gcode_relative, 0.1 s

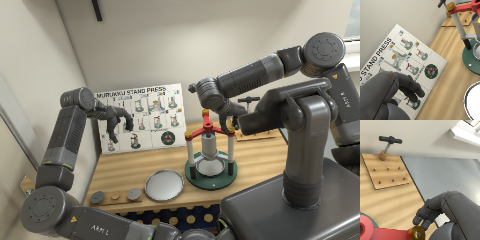R 434 -77 245, 0 -1 -100, 28 -96 1, 28, tips 15 25 124, 23 68 125, 6 68 124, -9 40 58, -22 40 53. L 567 287 272, 0 0 -100, -65 76 0, 59, tips 15 -10 124, 24 -84 125, 7 -84 125, -10 -41 66, -21 -39 60. Base. Camera -173 287 794, 78 -23 -58, -36 -93 -11

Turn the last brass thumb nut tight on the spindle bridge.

T1 G91 G1 X0.0 Y0.0 Z0.0 A-0.1 B0.0 C5.9 S30.2
T1 M100 (index) 0.0 1.3 0.0
T1 M100 (middle) 0.0 1.8 1.0
T1 M100 (ring) 0.0 0.0 1.0
T1 M100 (little) 0.8 -1.0 1.9
T2 G91 G1 X0.0 Y0.0 Z0.0 A0.0 B0.0 C0.0 S59.3
